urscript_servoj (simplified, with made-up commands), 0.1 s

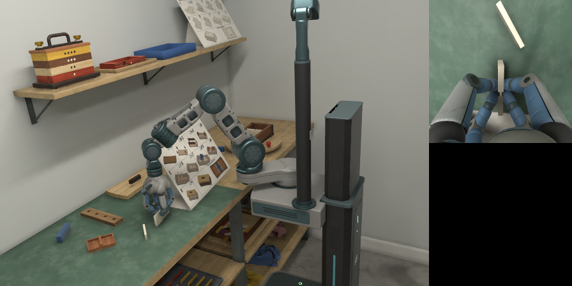R joints -40 -6 23 107 0 50 79, 449 380 42, 0 0 -100, 84 -55 0, 12, tips 0 -15 156, 16 0 156, 0 16 156, -15 0 156. Torso joints 578. Base. Camera -485 1410 817, 50 -79 -35, -86 -51 -9
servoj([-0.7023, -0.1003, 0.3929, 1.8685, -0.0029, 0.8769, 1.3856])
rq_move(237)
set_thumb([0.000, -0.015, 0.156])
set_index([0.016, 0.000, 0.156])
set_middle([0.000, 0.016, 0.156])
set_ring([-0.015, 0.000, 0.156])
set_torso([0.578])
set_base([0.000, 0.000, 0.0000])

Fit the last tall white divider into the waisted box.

servoj([-0.7030, -0.1038, 0.3474, 1.8772, -0.0028, 0.9133, 1.3809])
rq_move(255)
set_thumb([0.000, 0.012, 0.138])
set_index([-0.025, 0.000, 0.122])
set_middle([0.000, -0.025, 0.122])
set_ring([0.025, 0.000, 0.124])
set_base([0.000, 0.000, 0.0002])
